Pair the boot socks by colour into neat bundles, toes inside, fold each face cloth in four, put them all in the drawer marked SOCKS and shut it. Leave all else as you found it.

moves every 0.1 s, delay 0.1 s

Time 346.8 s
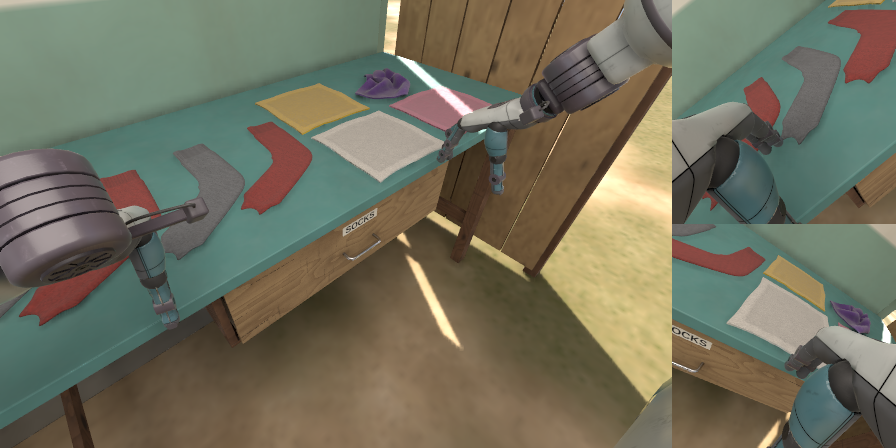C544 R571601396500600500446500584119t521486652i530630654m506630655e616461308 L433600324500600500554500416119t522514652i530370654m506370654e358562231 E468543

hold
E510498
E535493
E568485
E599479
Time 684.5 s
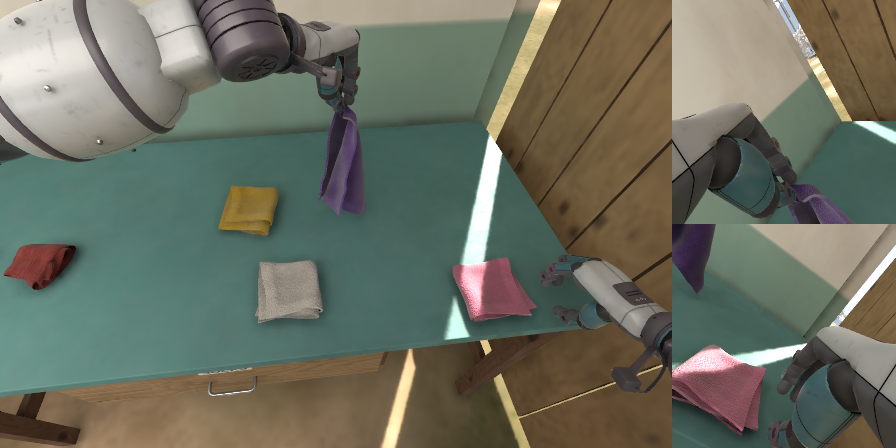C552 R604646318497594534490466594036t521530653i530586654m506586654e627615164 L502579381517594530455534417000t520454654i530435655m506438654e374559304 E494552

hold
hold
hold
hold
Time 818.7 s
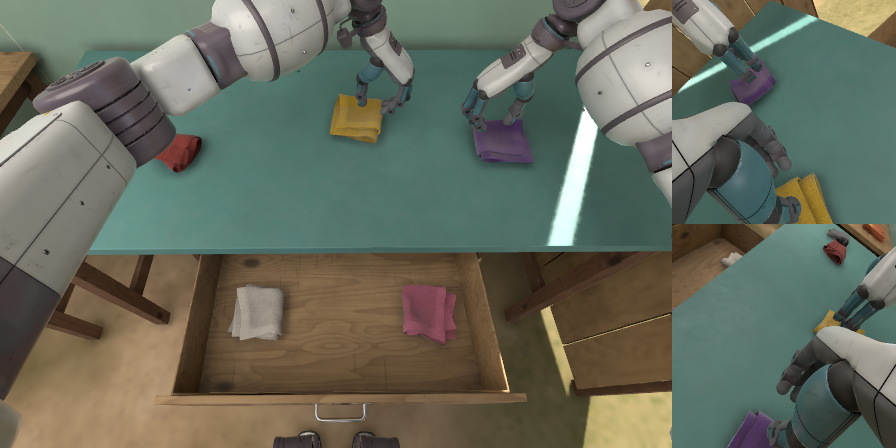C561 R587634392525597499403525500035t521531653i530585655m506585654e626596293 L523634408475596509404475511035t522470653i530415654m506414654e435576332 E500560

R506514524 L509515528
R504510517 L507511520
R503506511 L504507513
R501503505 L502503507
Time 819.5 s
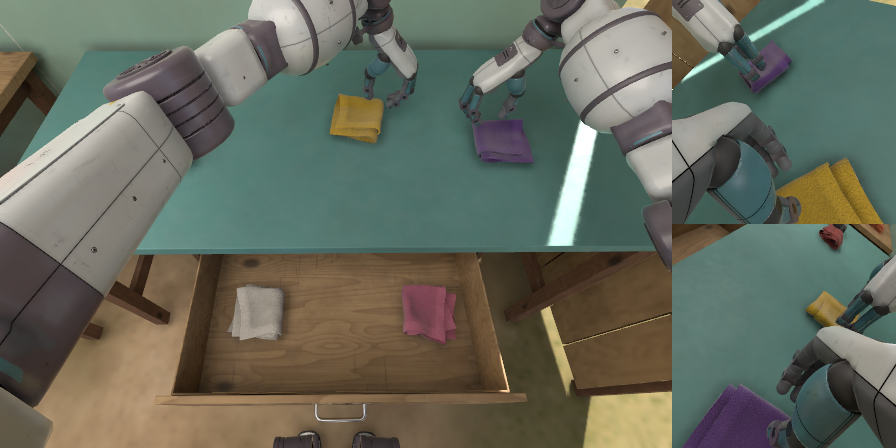C561 R590640402526597500403526500035t521531653i530585655m506585654e621595299 L527640420475596510404474510035t522470653i530415654m506414654e448574333 E500560

R500504499503499500500 L500505500
R501508499505499500500 L501507500500501500500
R502510498506499500500 L502508501
R502510498506498500500 L502510501501502500500
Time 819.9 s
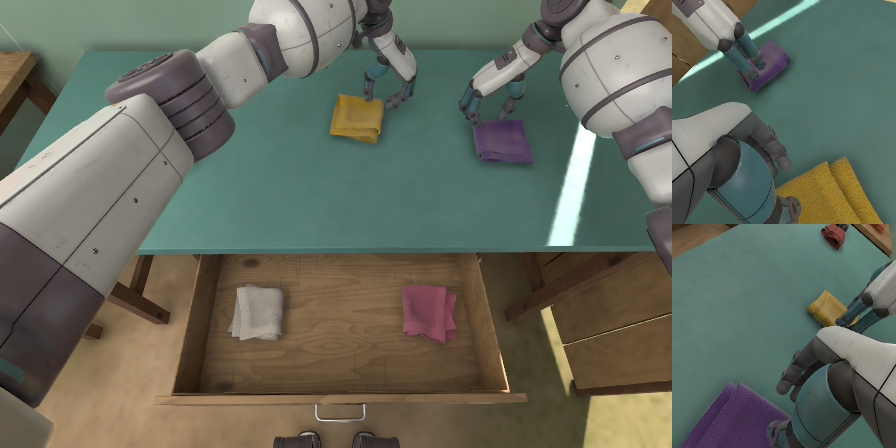C561 R590642402526597505403526501035t521531653i530585655m506585654e623597295 L527642420476596511404474511035t522470653i530415654m506414654e450575332 E500560

R501509498506498500500 L502510501
R501509498506499500500 L502509500500501500500
R501508498505499500500 L501508500500501500500
R501506499503499500500 L501506500
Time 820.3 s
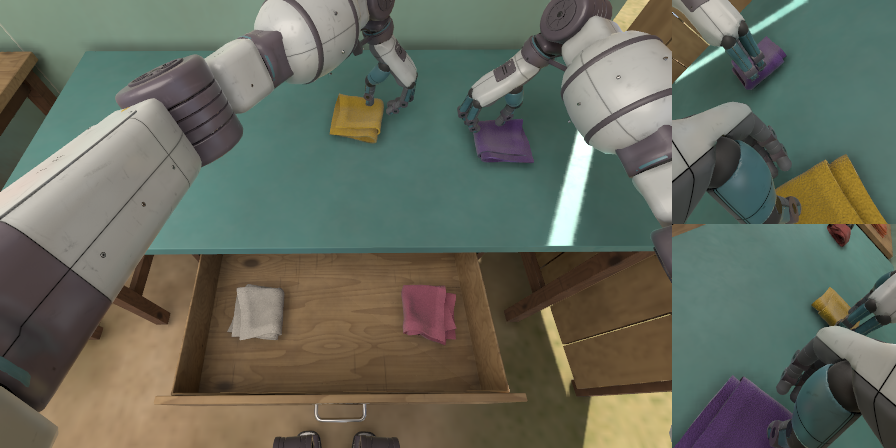C561 R591646401526596513403526501035t521531653i530585655m506585654e625599291 L528646420476596511404474513035t522470653i530415654m506414654e451576332 E500560

R500503500502499500500 L501503500
hold
R500501499 L500501500
hold
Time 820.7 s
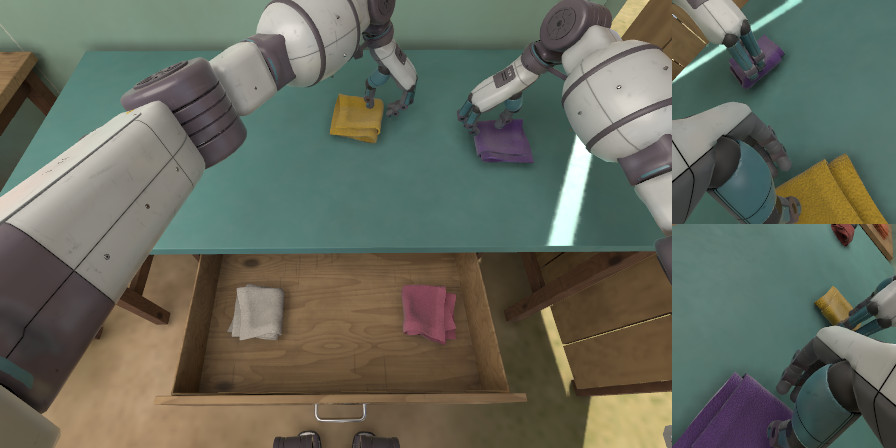C561 R591648401526595517403526501035t521531653i530585655m506585654e626601289 L528648420476596512404474513035t522470653i530415654m506414654e452577332 E500560

hold
R499502499 L500502500
R498505498 L500504500
R497509496 L501508500
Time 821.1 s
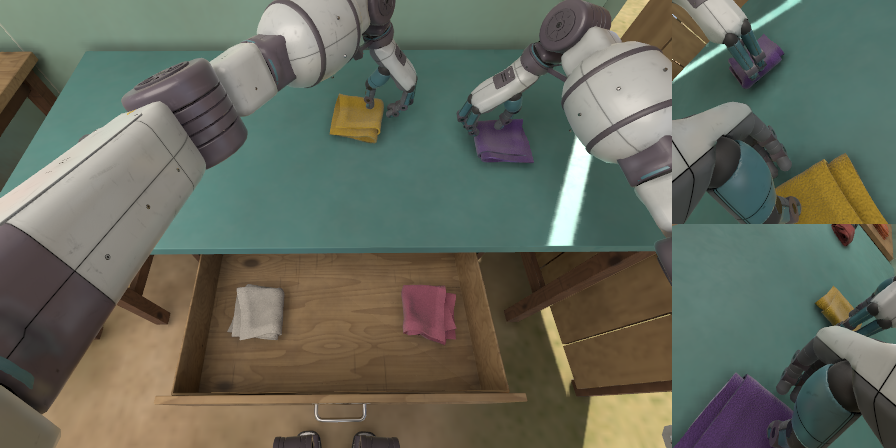C561 R591648401525595516403526501035t521531653i530585655m506585654e626601289 L528648420476596512404474513035t522470653i530415654m506414654e452577332 E500560

R497511495501500500500 L501509500500501500500
R498511495 L501509500
R498509495 L501507500
R498506497 L501506500
